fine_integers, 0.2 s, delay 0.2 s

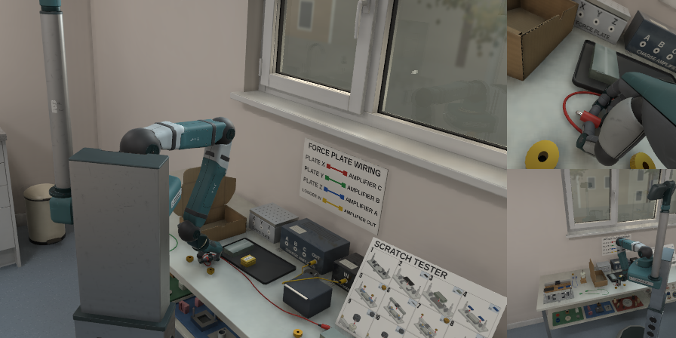R 354 -150 -5, 24 20 -95, 57 -82 -2, 1, tips 18 34 106, 19 57 107, 6 43 67. Base. Camera -1268 -473 1012, 93 10 -36, 13 -99 6
35441,-15025,-459,-28570,-8902,-4421,111,1791,3403,10594,1878,5705,10713,628,4322,6720,0,0,0

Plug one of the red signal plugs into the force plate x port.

35521,-15024,1272,-28575,-8884,-4405,13,1891,4358,10168,2049,4878,10288,630,4422,6374,0,0,-1
